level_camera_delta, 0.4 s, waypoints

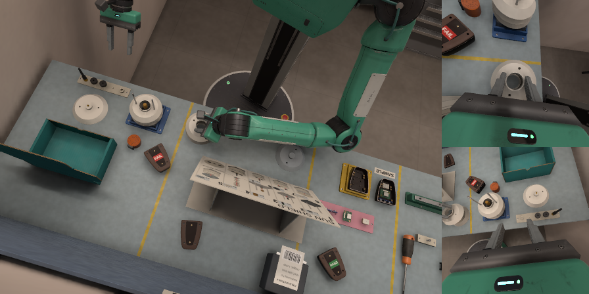R -241 829 607, -13 82 -56, -97 2 24, 51. L 31 960 406, -48 81 34, 41 -14 90, 41. Base. Camera 1030, 10 94 32, 99 -11 0

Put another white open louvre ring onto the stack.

R500500500 L506490522486500506490 B500500500
